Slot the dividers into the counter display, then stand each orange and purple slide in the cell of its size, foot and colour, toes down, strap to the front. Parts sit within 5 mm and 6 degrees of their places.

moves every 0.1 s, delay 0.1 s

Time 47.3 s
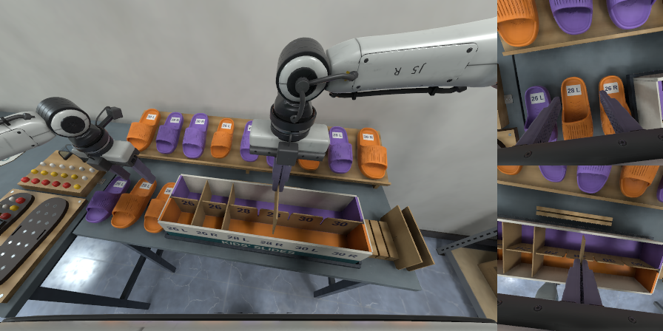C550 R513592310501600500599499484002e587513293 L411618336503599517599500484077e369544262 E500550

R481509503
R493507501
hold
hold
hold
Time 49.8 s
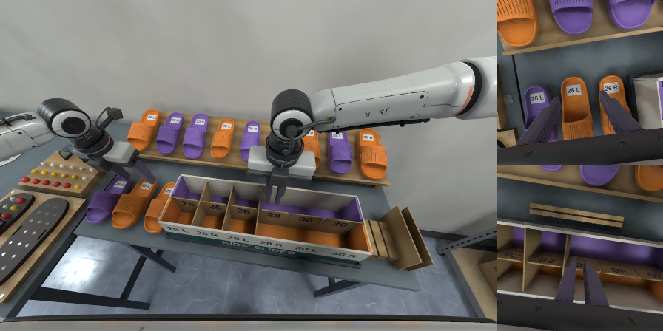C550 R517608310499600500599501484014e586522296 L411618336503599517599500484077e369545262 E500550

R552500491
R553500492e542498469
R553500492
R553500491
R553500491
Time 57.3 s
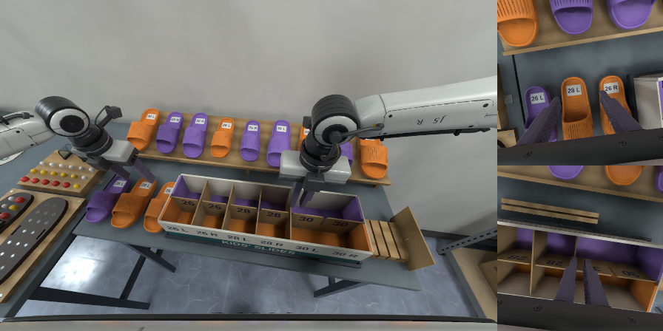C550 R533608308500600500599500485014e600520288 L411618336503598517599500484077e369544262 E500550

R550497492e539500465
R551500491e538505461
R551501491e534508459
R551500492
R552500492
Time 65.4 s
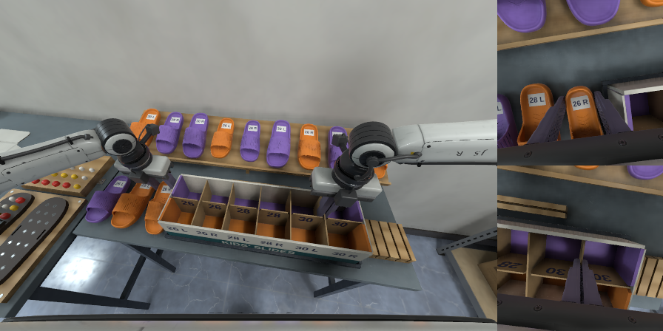C550 R549619305500600500599500485002e614526277 L431627334502599516599500484057e376551271 E500550

L495460467496500501500
R500497500 L494467460496500500500
R499483499 L493475458496500500500
R496469502501500500500 L493483459495500501500
R488468516504500499500 L495491464
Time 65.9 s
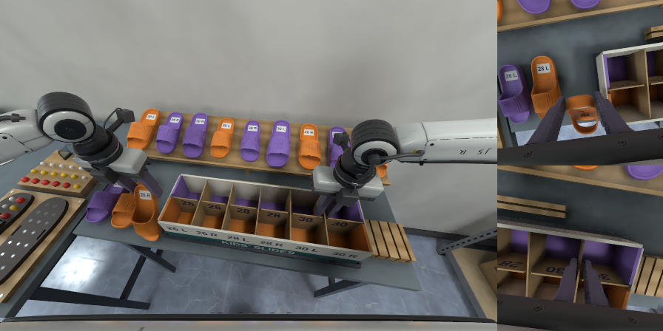C550 R549617305500600500599500484014e615525277 L428608315502600510599500485056e369543261 E500550

R479476531507500499540 L497494474497500500500
R473485540509499499540 L497488485
R471491544510499498540e469491524 L500478494
R472494545511500498540e467492523 L506465500500500500500e502488508
R472494546511500499531e468496520 L512457502501500500500
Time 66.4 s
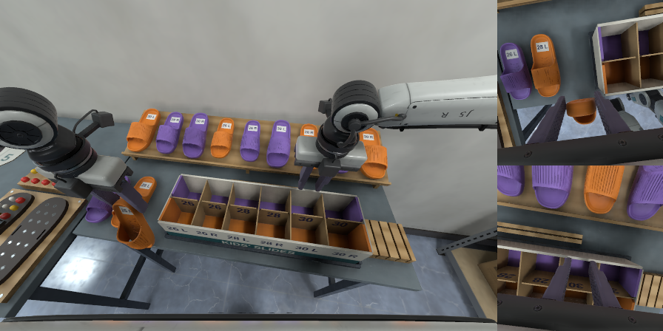C550 R538605322503599513599499485045e604519285 L426600303501600506599500484056e365540255 E500550

R472493546511499499500e468498518 L515453502501500500500
R471493546511499499500e467498516 L516453502502500500500
R470493546511500499500 L520457503502500499500
R471493545511500499500 L528464504503500499500e517481527
R472493545511499499500 L538479506504500499500e521478529
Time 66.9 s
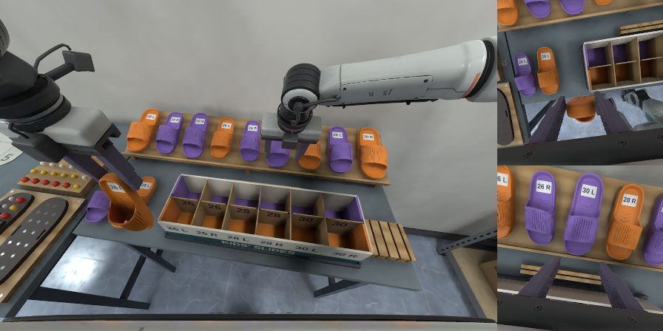C550 R523601347506594532599499486076e585517296 L435575304501600509599500485056e370532266 E500550

R472493546511499499500 L546494507505500499500
R472493546511500499500 L548504507506500499500
R472494545511500499500 L548509507506500499500
R476500544510499499500 L547509507506500499500
R482507541508499499500 L543509506506501498500
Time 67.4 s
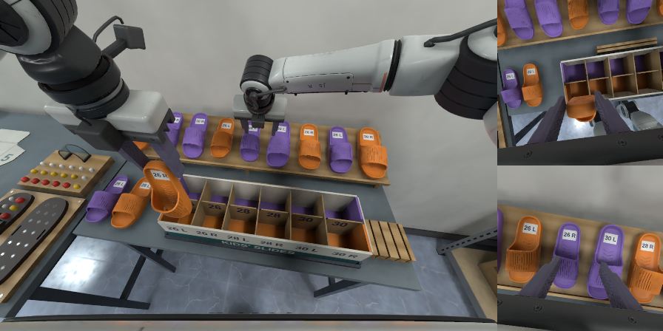C550 R507597372508586550599499486076e564520301 L459571308502598519599501485056e386526284 E500550

R491513531505500500500 L531509504504501498500
R497515519503500500500 L518509503502500499500
R501510509 L508506502
L502502500
hold
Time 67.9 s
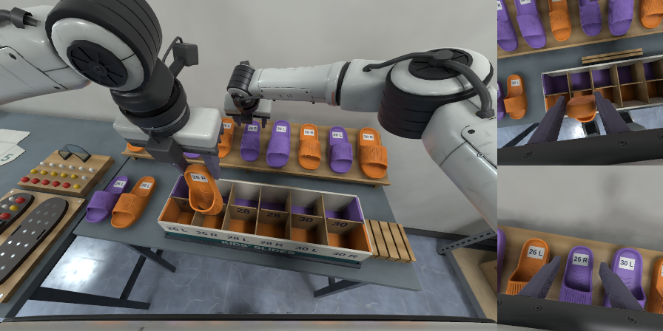C550 R502602386509582556599499486076e552528302 L473576310503597525599501485056e398526292 E500550

hold
R502510506 L500509503501500502500
R503520512 L500519505501499504500
R502522512 L500529504500499504500
R500516508501500500478 L499536502e503515502
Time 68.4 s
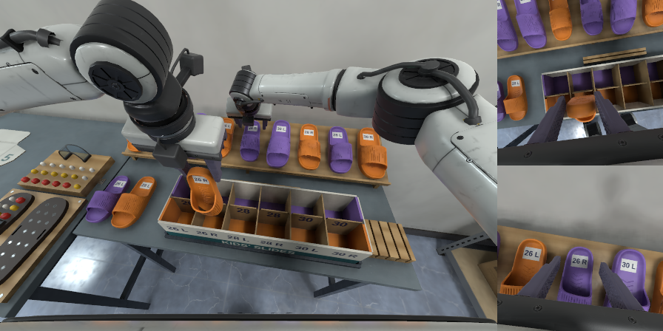C550 R503607389509582556599499486076e551532302 L473580311501597526599503485056e399528294 E500550

R500508505 L499538501500501501500e499516500
R500502504500499500479 L499535500
L500528500
R501499502 L501520501
L500511500
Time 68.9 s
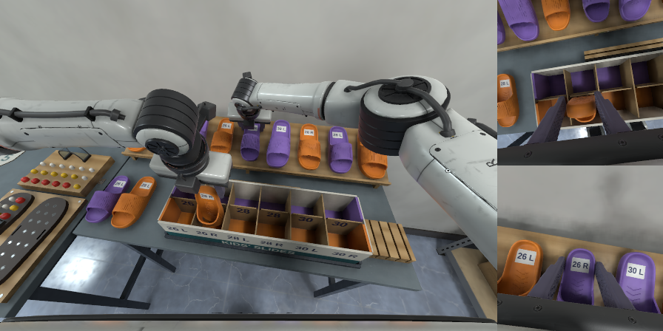C550 R503611391508582557599499487058e548536302 L473599311498597526599506485056e399537294 E500550

hold
hold
hold
hold
hold
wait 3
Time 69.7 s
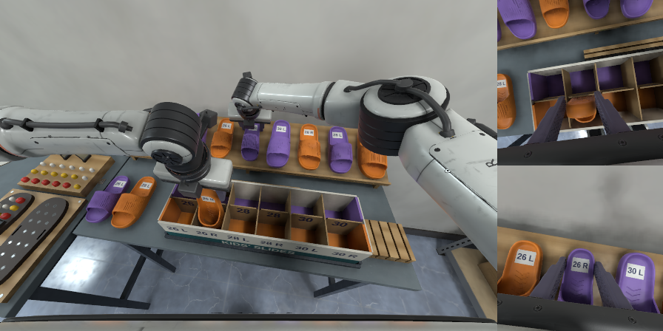C550 R503611392508582557599499487056e548536302 L473602312498597526599506485056e399538294 E500550

R499489494496501501500 L500501500500499500503
R498478486491501502500 L500501500500499500505
R497471479488500502500
R497471472486500502500 L500501499500500500508
R496474467485501502500 L500500500
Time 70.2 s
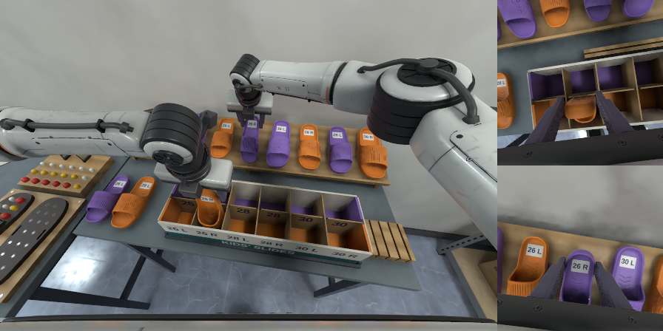C550 R502602385506589545599500486056e550531302 L473602311498597526599506486065e399539294 E500550

R495480463485501502500
R495486463486501502500
R496490465487500502500 L500496500
R497496470489500501500 L500481499500501498500
R497499477492500500500 L497466499499501497500
